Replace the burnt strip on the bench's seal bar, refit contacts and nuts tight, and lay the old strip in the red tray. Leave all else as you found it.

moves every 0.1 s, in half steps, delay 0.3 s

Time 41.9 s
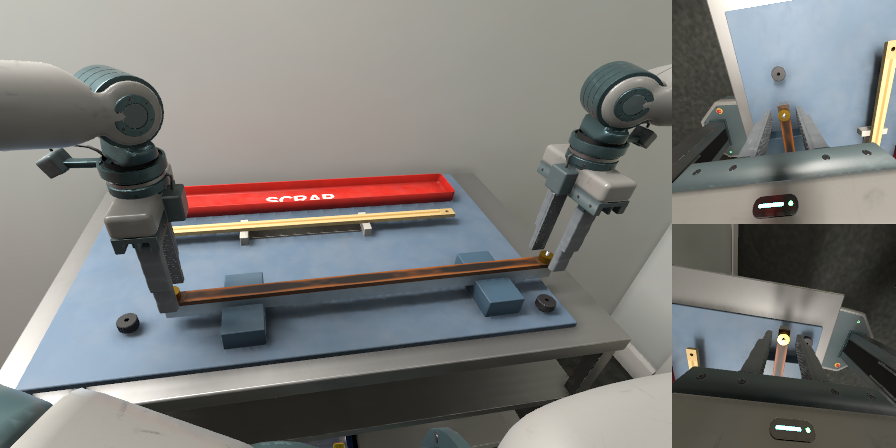C535 R593599377500600500517500401043e676527356 L448599351500600500483500598044e400514283

R501498498500500500490
R501498498500500500490
R501498498500500500490
hold
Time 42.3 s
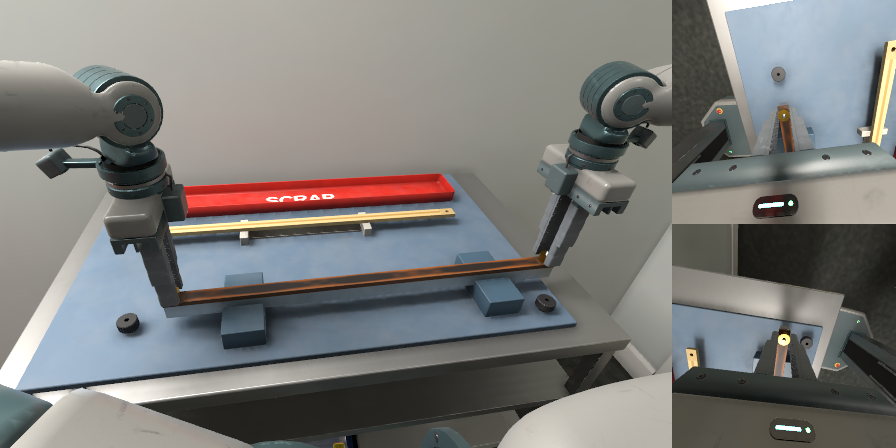C535 R593599377500600500517500401020e676527356 L447599351501600500483500598020e400514283

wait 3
R501490498 L502490497
R501482498 L502480497
R501468498 L501466498
R500458500e496476495 L500456503
R489456517e484474501 L497456523e514478518
R478466539 L494466548e521474539
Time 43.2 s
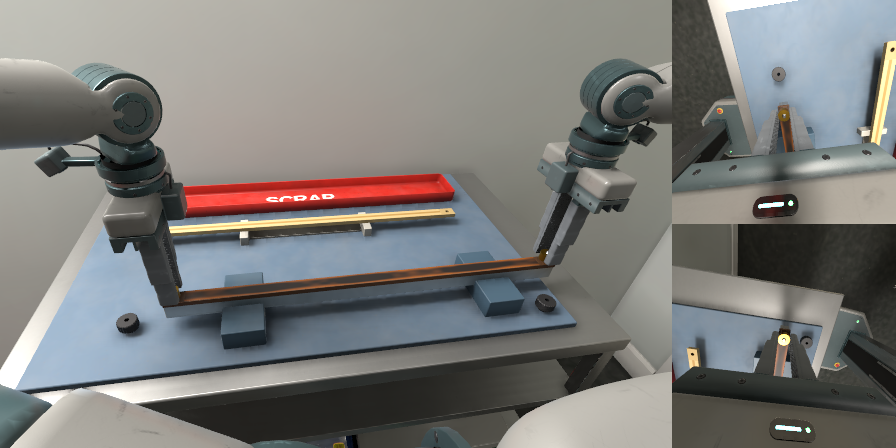C535 R593598377500600500517500401020e675527356 L448598351501600500483500598020e400514282

R467498560 L488496576e527476563
R462534569 L485532589e528488576
R470576553 L489574567502500501500e517510571
R484600528 L495602536e504530554
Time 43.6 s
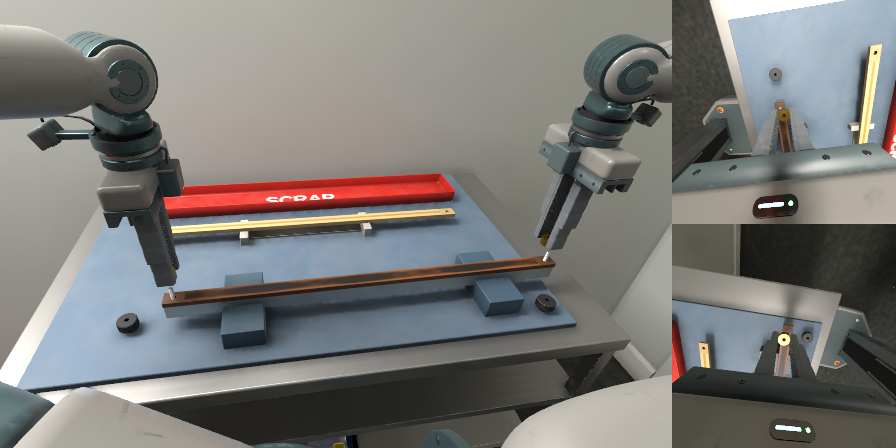C535 R592591379500600500517500401020e673523356 L447591355500600500483500598020e402510284

R495598506 L500598507
R501578496 L501578496
R502548497 L501546496
R502524497 L502524497
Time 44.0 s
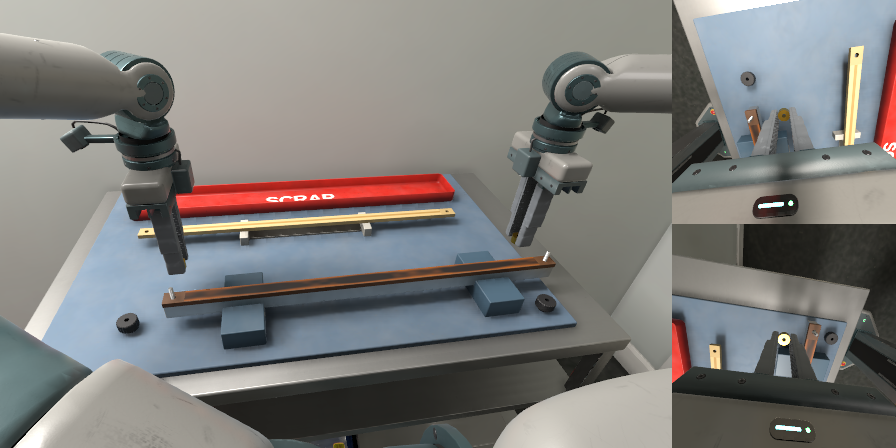C535 R586601390501600499517499401020e666528362 L445601368500600499483501598020e405511296

R503508500
hold
L501500498
hold
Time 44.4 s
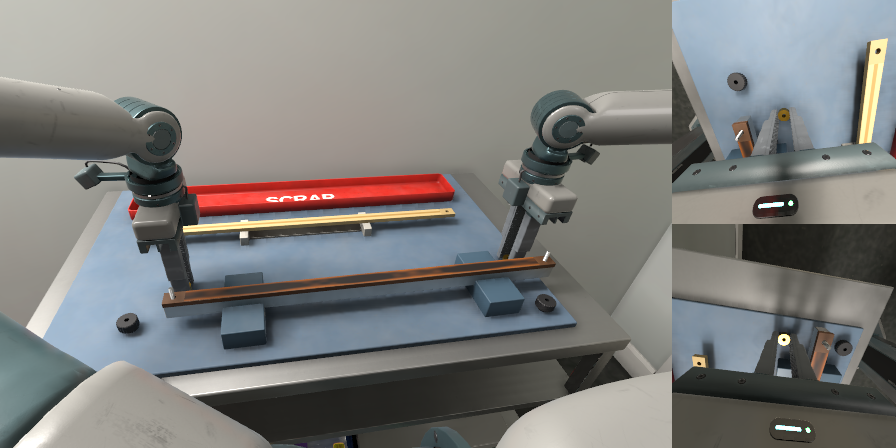C535 R586612390500600500517500401020e666534363 L445612367500600500483500598020e405514298

hold
R501500498500500500513 L501500498500500500513
hold
hold
hold
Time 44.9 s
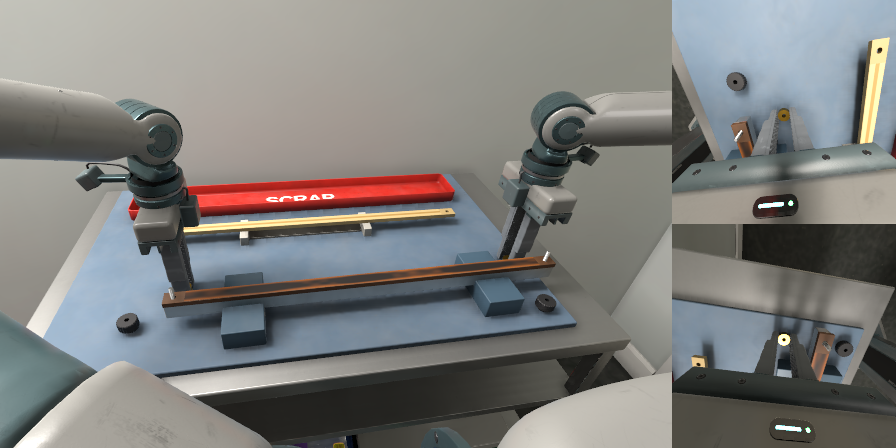C535 R586612390500600500517500401020e666534363 L445612367500600500483500598020e405514298

R502486497 L502484497
R502464497 L502462497
R502434494 L505432494
R500406487e500450487 L511406488
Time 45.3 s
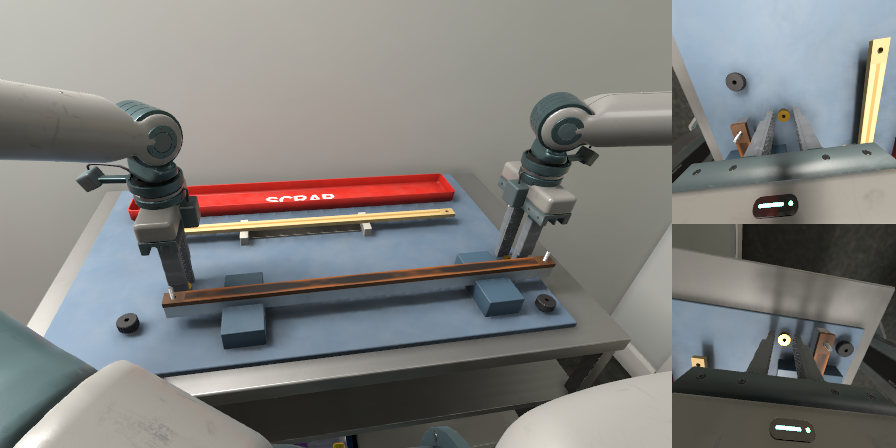C535 R586613390500600500517500401033e666534364 L445613368500600500483500598033e405515298

R494406468e499444484 L529406469
R490428440 L554428443
R489458429500500500510 L564458428499500502510
R491478433 L560478435
